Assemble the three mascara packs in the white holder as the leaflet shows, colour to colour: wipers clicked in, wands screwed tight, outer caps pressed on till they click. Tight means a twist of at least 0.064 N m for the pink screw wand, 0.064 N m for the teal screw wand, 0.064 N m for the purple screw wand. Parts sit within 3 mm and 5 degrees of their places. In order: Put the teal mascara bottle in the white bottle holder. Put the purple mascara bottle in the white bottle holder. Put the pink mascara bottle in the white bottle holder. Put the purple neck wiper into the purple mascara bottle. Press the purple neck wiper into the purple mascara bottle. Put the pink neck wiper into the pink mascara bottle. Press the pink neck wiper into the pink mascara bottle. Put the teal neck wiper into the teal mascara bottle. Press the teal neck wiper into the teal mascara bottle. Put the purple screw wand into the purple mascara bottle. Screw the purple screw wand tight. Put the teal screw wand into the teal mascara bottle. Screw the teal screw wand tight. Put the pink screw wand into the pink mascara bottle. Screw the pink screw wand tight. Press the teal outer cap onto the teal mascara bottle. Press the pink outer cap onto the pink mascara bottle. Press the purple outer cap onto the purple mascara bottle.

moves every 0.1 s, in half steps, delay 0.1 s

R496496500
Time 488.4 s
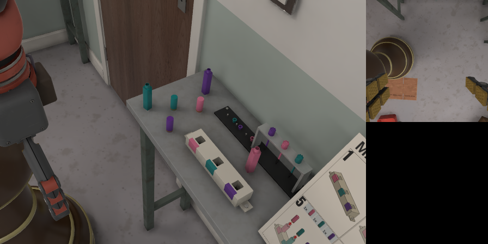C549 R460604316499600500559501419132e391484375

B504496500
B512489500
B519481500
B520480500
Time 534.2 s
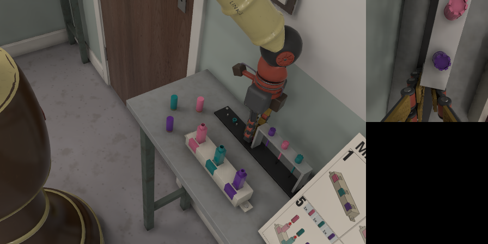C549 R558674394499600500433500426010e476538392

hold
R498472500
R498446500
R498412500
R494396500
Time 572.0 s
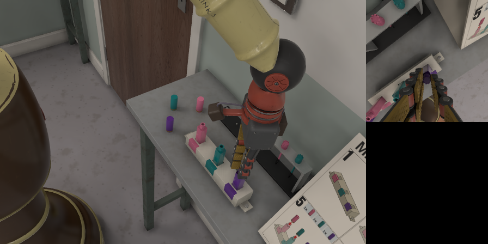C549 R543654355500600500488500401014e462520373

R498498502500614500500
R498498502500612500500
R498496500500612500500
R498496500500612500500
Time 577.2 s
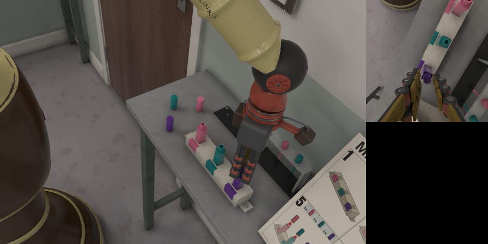C549 R544654354500600500548500588023e463521372

R496496502
hold
hold
hold
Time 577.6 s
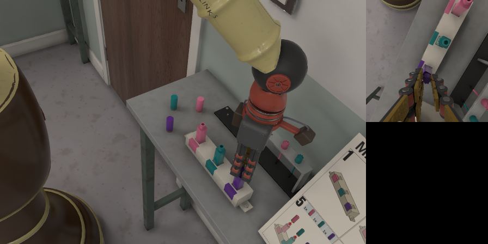C549 R544655354500600500548500588015e463521373

hold
hold
hold
R496496500500542500500
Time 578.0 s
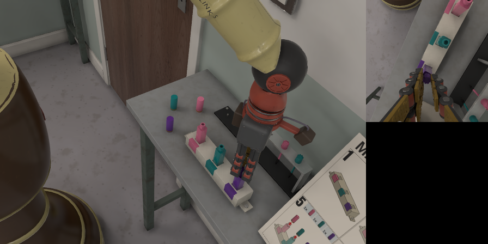C549 R544655354500600500548500588014e463521373

R496496498500582500500
R496496498500600500500
R496496500502602500500
R496498500500604500500
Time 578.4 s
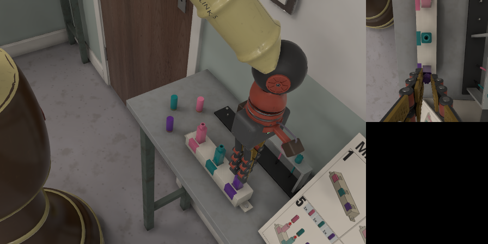C549 R544655354500600500588500548014e463521372

R496498500500602500500
R496496500500602500500
R496496500500602500500
R496496500500602500500
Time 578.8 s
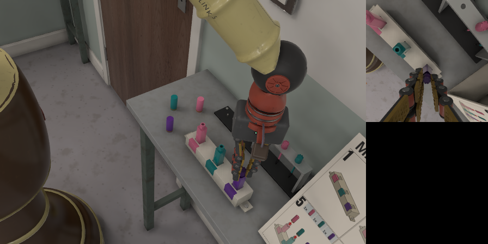C549 R544655354500600500597500476014e463521372

R496496502500602500500
R496496502500602500500
R496496502500602500500
R496496502500604500500
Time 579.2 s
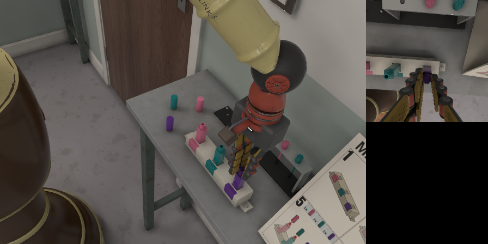C549 R544655354500600500556500417014e463521372

R496496502500596500500
R496496500500562500500
R496496500500526500500
hold
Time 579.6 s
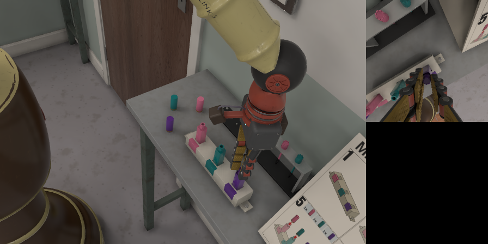C549 R544655354500600500505500400013e463521373

hold
R496496500500502500514
hold
hold
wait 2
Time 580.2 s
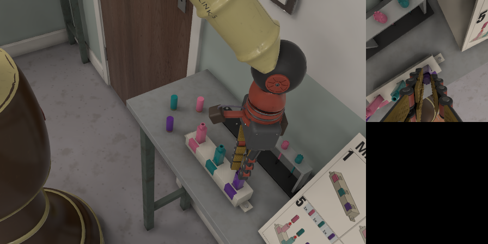C549 R544655354500600500504500400013e463521373

hold
hold
hold
hold
hold
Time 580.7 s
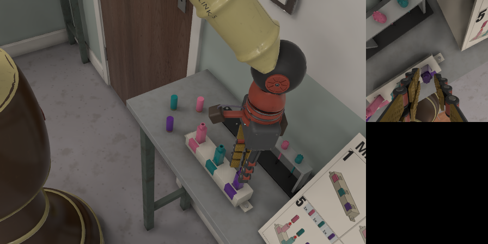C549 R544655354499600500503500400027e463521373

R496474500500490498500
R502452502500482498507
R534444510500472500500
R570456523500464500500
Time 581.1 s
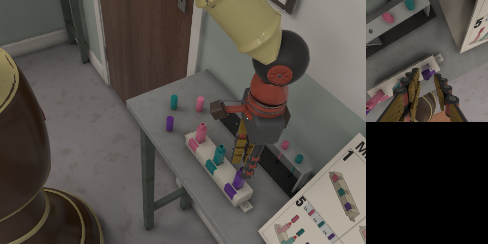C549 R544649355500600500512500401027e461519373

R596470529500460500500
R604476531500460500500
R600478529500460500500
R590482527500462498500
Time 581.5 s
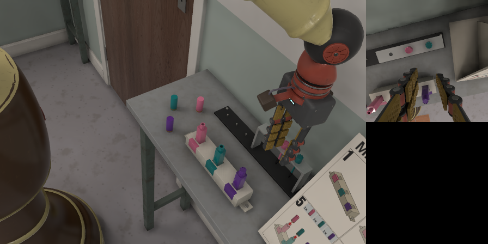C549 R565643360499600500539500408034e470526375

R562502518500474498500
R532522510500488498500
R510522504
hold
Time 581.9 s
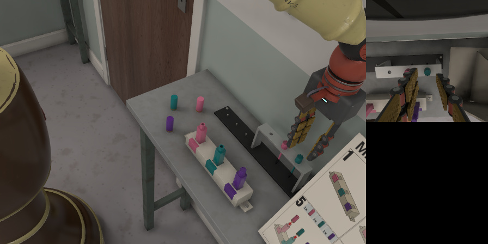C549 R577645363499600500554501416034e479538377

hold
R496494500500500498500
R496500500
R498514500
